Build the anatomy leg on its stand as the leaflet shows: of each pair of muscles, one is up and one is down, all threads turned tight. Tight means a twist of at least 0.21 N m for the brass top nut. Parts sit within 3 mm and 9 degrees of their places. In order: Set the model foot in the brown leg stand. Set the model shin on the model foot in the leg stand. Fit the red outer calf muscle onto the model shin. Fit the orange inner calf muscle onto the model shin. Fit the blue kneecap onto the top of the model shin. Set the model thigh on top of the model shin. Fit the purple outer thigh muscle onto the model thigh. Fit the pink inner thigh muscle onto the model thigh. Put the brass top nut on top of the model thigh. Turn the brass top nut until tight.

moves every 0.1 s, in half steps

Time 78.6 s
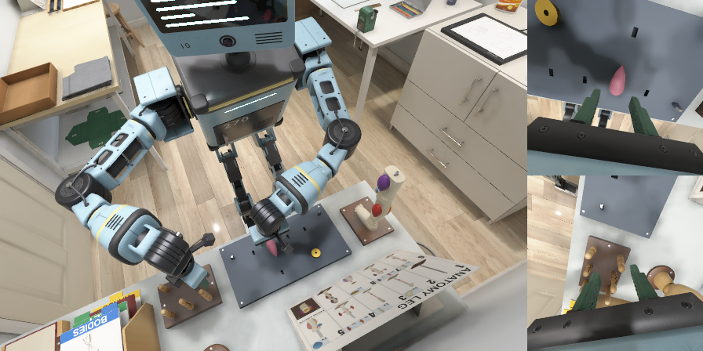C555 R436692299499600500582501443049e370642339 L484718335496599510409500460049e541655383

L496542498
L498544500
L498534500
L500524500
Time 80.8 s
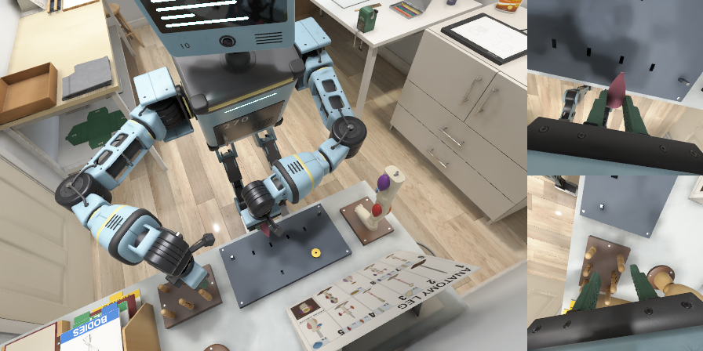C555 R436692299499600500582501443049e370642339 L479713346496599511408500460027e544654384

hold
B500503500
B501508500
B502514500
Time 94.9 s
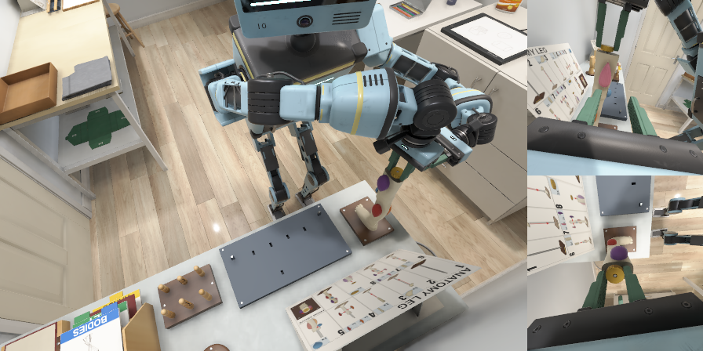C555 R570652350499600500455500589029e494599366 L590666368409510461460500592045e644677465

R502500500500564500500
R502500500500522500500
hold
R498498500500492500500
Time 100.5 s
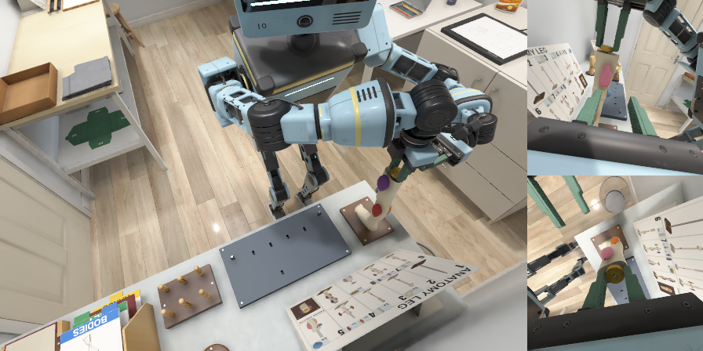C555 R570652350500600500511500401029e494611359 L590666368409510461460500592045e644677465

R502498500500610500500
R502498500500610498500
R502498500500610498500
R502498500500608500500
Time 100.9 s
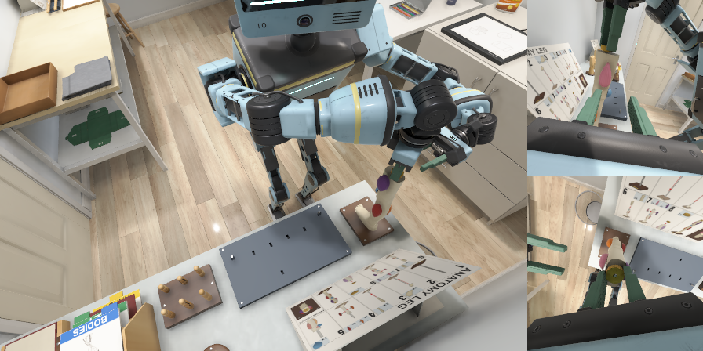C555 R570652350499600499434499425029e494607361 L590666368409510461460500592045e644676465

R502498500500608500500
R502498500500610498500
R502498500500610498500e498480510
R502498500500610498500
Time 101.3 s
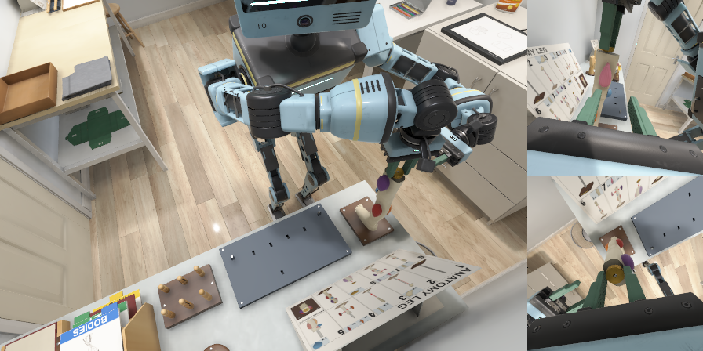C555 R570652350499600499400499497029e494604362 L590666368409510461460500592045e644676465

R502498500500608498500
R502498500500608498500
R502496500500610498500
R502496500500610498500
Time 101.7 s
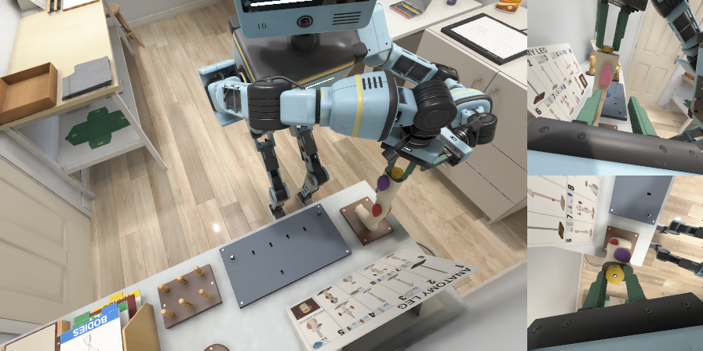C555 R570652350499600500429500571029e494601364 L590666368409510461460500592045e644677465

R502496500500610498500
R502496500500602498510
R502496500500564500500
hold
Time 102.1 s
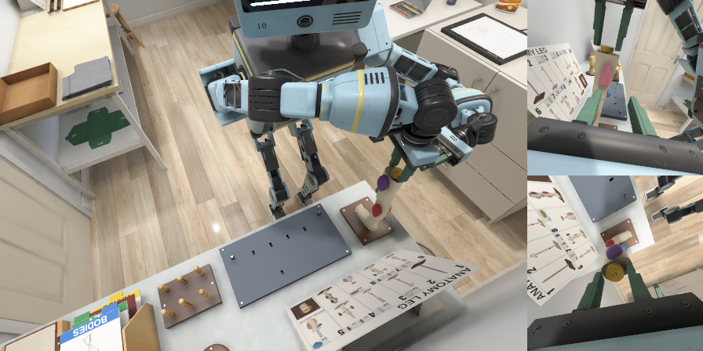C555 R570652350499600500481500598039e494598366 L590666368409510460460500592045e644677465

R500502500500504500500
R498502500500492500500
R498500500500454500500
R500500500500414500500
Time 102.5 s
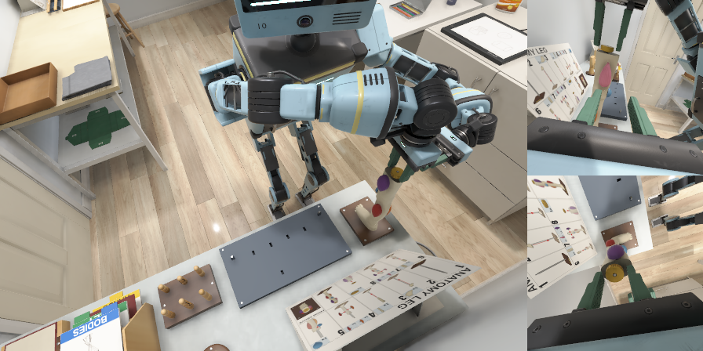C555 R570652350499600500460500591039e494599366 L590666368409510460460500592045e644677465

R500502500500394500500e498510492
R500502500500390500500
R500500500498390500500
R500500498498390500500
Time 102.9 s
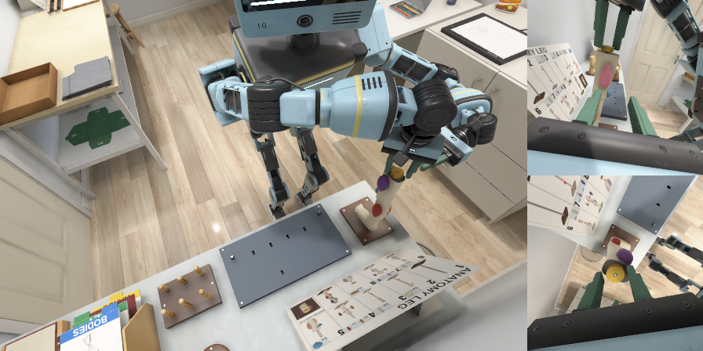C555 R570652350500600499405500532039e494602364 L590666368409510460460500592045e644676465

R500500500500390500500
R500500500500392500500
R500500500500392500500
R498500500500390500500
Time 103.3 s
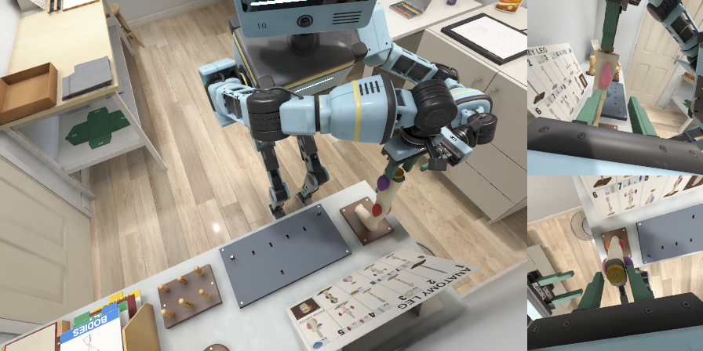C555 R570652350500600500412500453039e494606361 L590666368409510460460500592045e644676465

R500500500500392500500
R500502500500390500500
R500502500500390500500
R500500500498392500500
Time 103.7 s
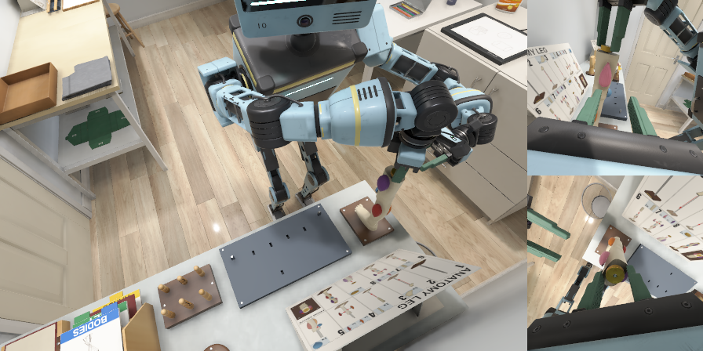C555 R570652350500600500465500406039e494609360 L590666368409510460460500592045e644676465

R500500500498392500500
R500500500500390500500e502506498
R500500500500390500500
R500500500500390500500
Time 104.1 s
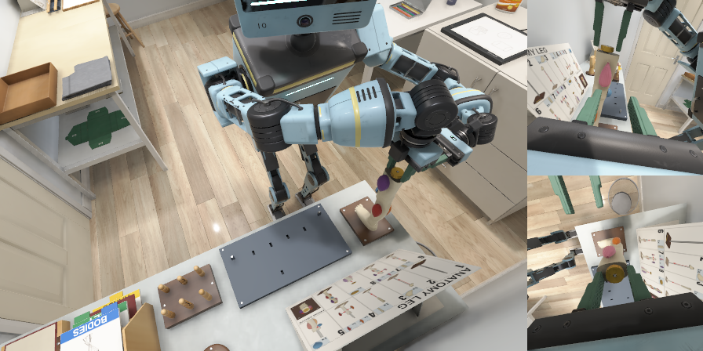C555 R570652350500600500554500416039e494611359 L590666368409510460460500592045e644676465

R500502500500390500500
R500500500500390500500
R500500500500390502500
R500500500500392500500
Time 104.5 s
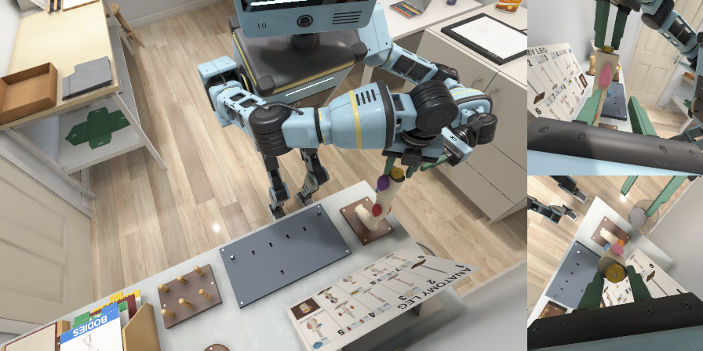C555 R570652350499600500598501482039e495613359 L590666368409510460460500592045e644676465

R500500500500392500500
R500500500500392500500
R500500500500390500500
R500500500500390500500
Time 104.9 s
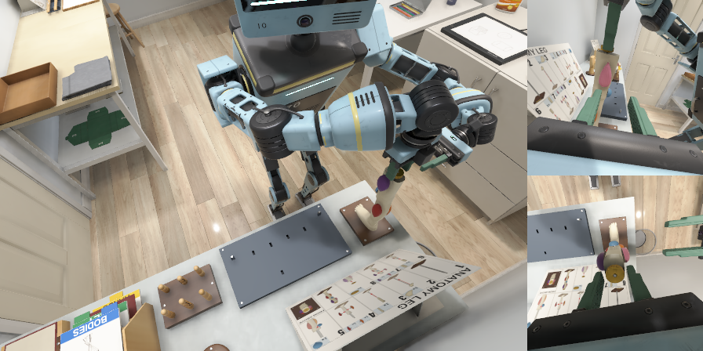C555 R570652350500600500580500560039e495615358 L590666368409510460460500592045e644676465

R500502500500390500500
R500502500500398500500
R500500500500436500500
hold
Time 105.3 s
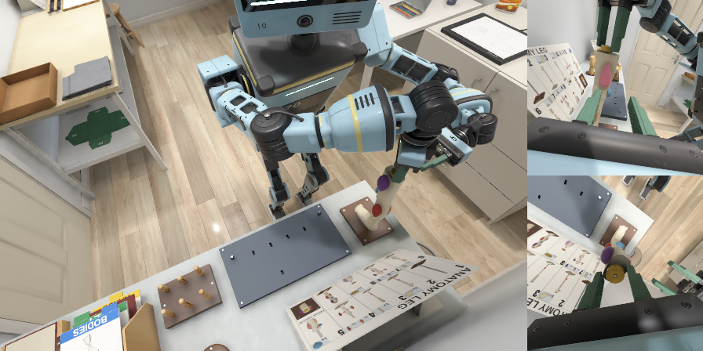C555 R570652350500600500533500594039e496617358 L590666368409510460460500592045e644676465

hold
hold
R500500500498500500461
hold
R500500500500500500500
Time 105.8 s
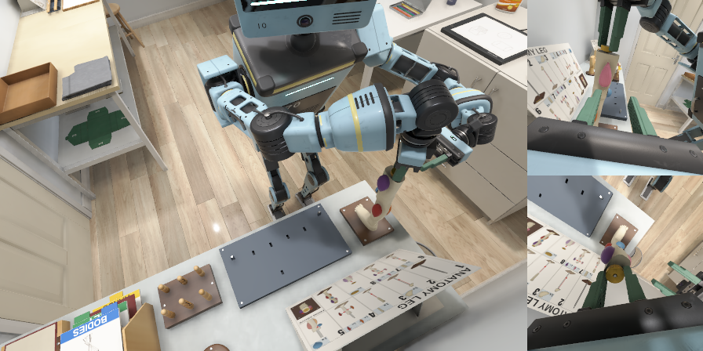C555 R570652350500600499533501594029e496617358 L590666368409510461460500592045e644676465

hold
R500500500500524500500
R500500500500568500500e498492502
R500500500500598500500
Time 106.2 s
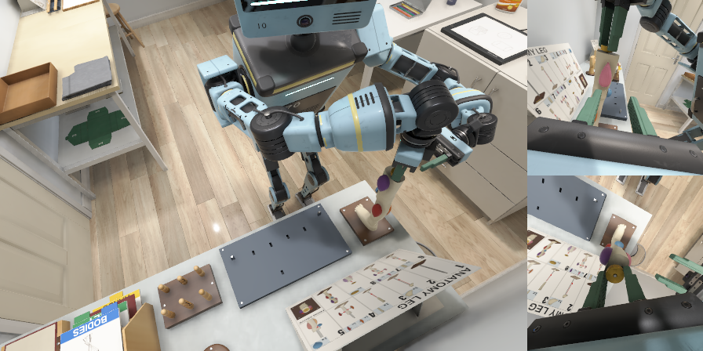C555 R570652350499600499554501584028e496616358 L590666368409510461460500592045e644677465

R500500500500608500500
R500500500500610500500
R500500500500610500500
R500500500500610500500e496484504
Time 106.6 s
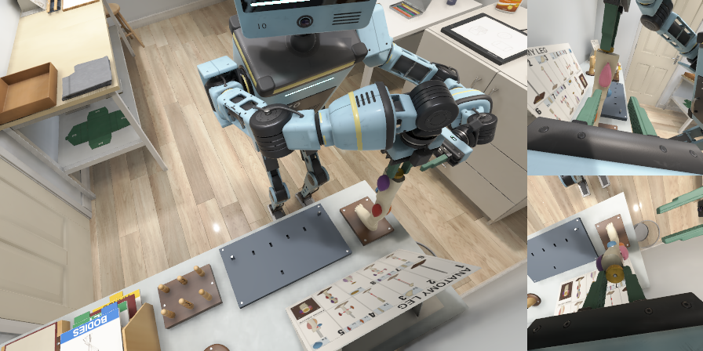C555 R570652350499600500598501518028e495615358 L590666368409510460460500592045e644677465

R500500500500610500500
R500500500500610500500
R500500500500608500500
R500500500500608500500
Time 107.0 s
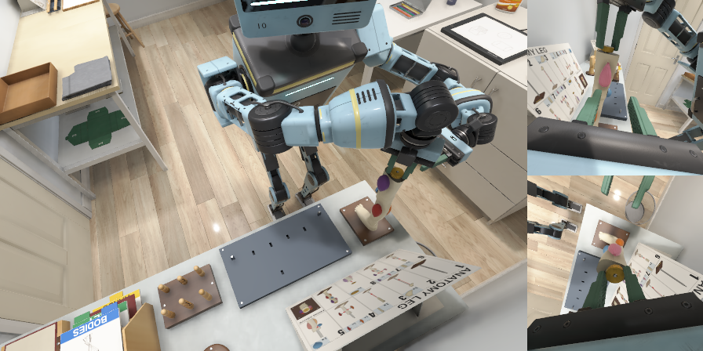C555 R570652350499600500580501440028e495612359 L590666368409510460460500592045e644676465

R502500500500610500500
R502500500500610500500
R502498500500608500500
R502498500500608500500
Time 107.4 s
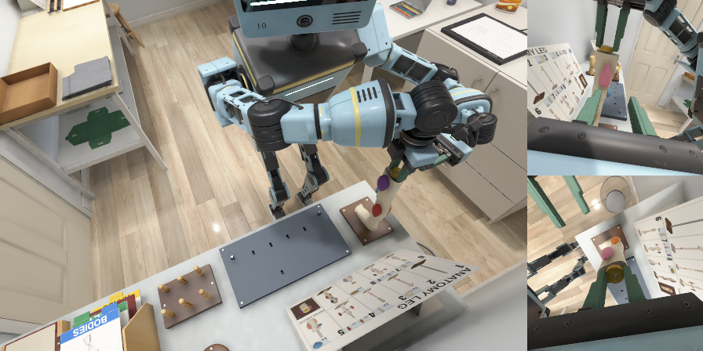C555 R570652350499600500511500401028e494610360 L590666368409510461460500592045e644676465

R502498500500610500500
R502498500500610500500
R502498500498610500500e498482508
R502498500498610500500
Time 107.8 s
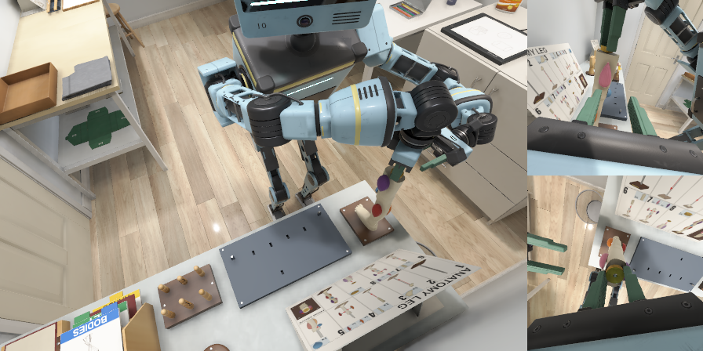C555 R570652350499600500435500424028e494608361 L590666368409510461460500592045e644676465

R502498500500610500500
R502498500500610500500
R502498500500610500500
R502498500498608500500
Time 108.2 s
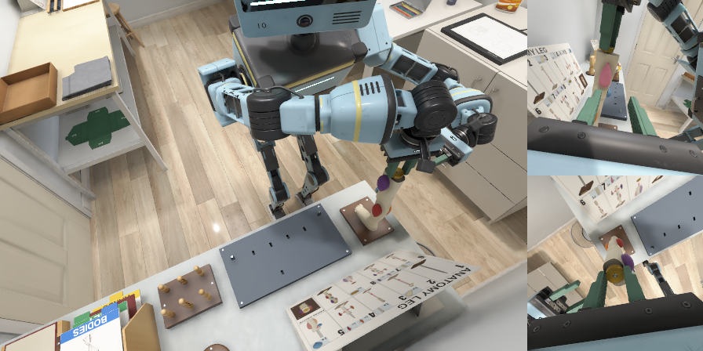C555 R570652350499600500400499497028e494605362 L590666368409510461460500592045e644676465

R502498500498608500500e500478514
R502498500500610500500
R502498500500610500500
R502498500500610498500
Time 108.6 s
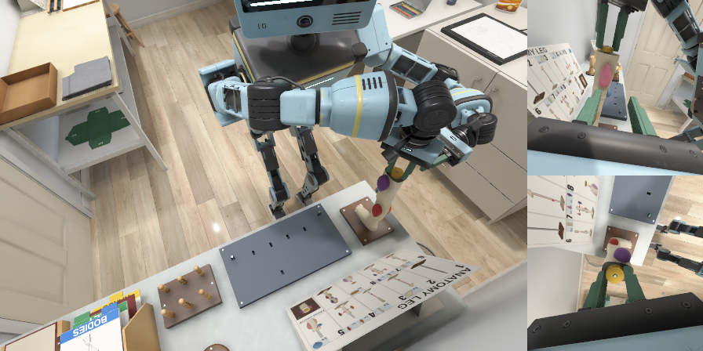C555 R570652350499600500430500571028e494601364 L590666368409510461460500592045e644677465

R502498500500610498500
R502498500500584500511
R502498500500540500500
hold
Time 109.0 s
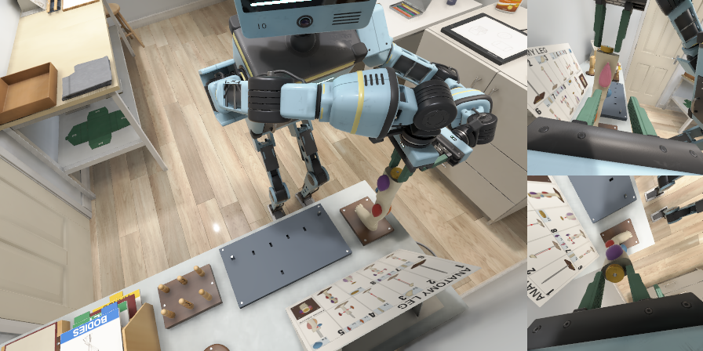C555 R570652350499600500481500598039e494599366 L590666368409510460460500592045e644677465

hold
R498500500500476500500
R498500500500432500500
R500500500500400500500
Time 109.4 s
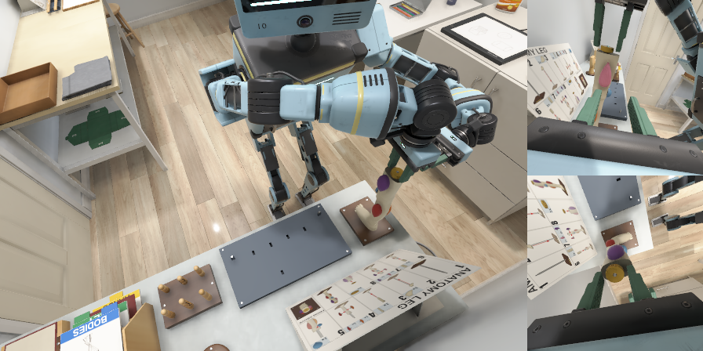C555 R570652350499600500468500595039e494600365 L590666368409510460460500592045e644677465

R500500500500390500500
R500500500498390500500
R500500500498392500500
R500502500500390500500
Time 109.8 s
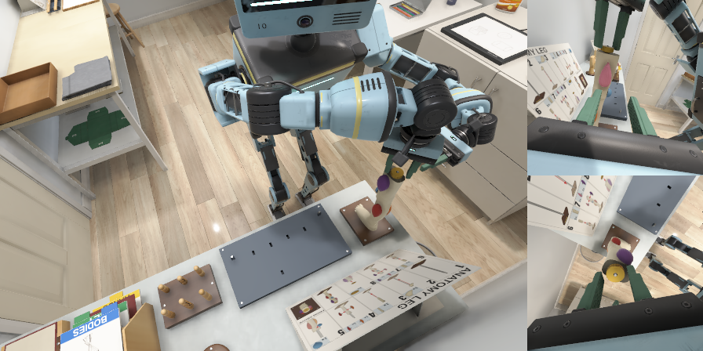C555 R570652350500600499405500533039e494603363 L590666368409510460460500592045e644677465

R500502498500390500500e500510494
R500500498500392500500
R500500500498392500500
R500500502500390500500
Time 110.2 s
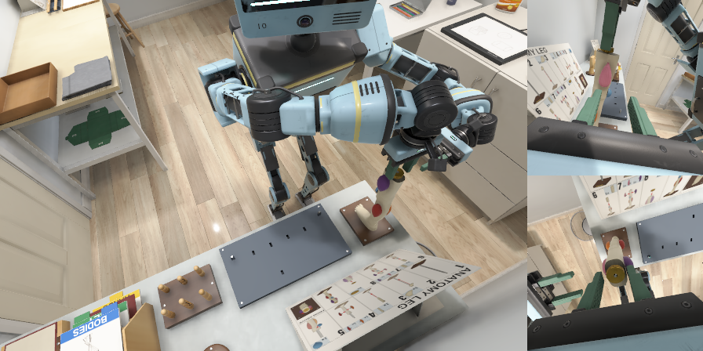C555 R570652350500600500412500453039e494606361 L590666368409510460460500592045e644677465

R500500500500390500500
R500500500500390500500
R500502500500392500500
R500502500500392500500
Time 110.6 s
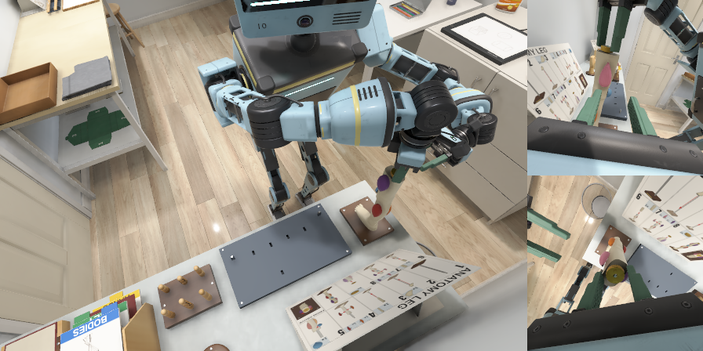C555 R570652350500600500474500403039e494610360 L590666368409510460460500592045e644677465

R500500500498390500500
R500500500500390500500
R500500500500390500500
R500500500500390500500
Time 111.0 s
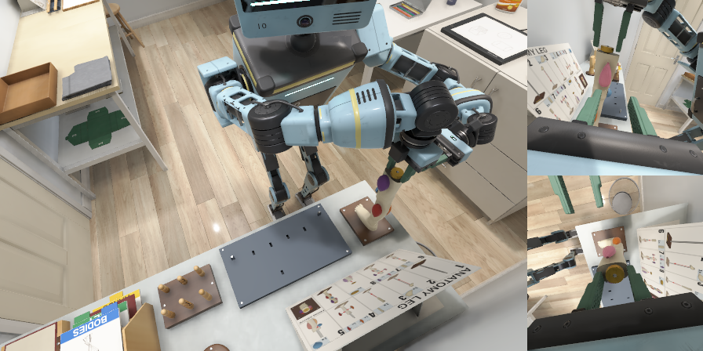C555 R570652350500600500554500416039e495612359 L590666368409510460460500592045e644677465

R500500500500392500500e500502500
R500500500500390500500
R500500500500390500500
R500502500500390500500
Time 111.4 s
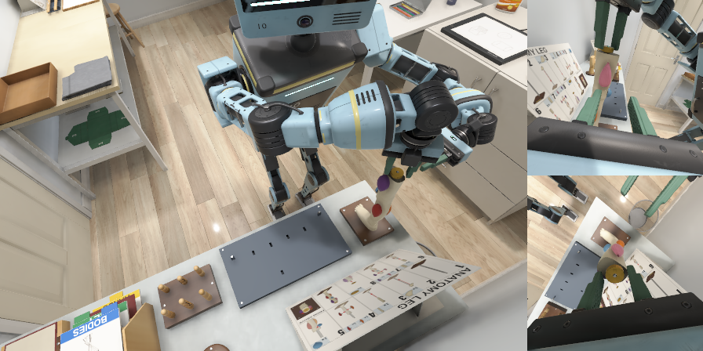C555 R570652350500600500598500482039e495614359 L590666368409510461460500592045e644677465

R500500500500392500500
R500500500500392500500
R500500500500390500500
R500500500500390500500
